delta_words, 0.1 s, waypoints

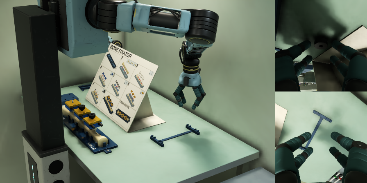R 200 655 1506, 0 100 0, 88 0 -47, 38, tips 18 -27 131, 19 27 131, -19 26 131, -19 -26 131. L -176 771 1965, -24 87 -44, 88 0 -48, 40, tips 19 28 131, 19 -28 131, -19 -28 131, -19 28 131. Base. Camera 795, 0 37 93, 100 0 0

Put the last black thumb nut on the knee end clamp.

R right 1 tipaway 0 open 1t500499500i500501500m500499500r500501500 L up 1 tipaway 0 close 18t500488500i500511500m500512500r500488500 B500500500
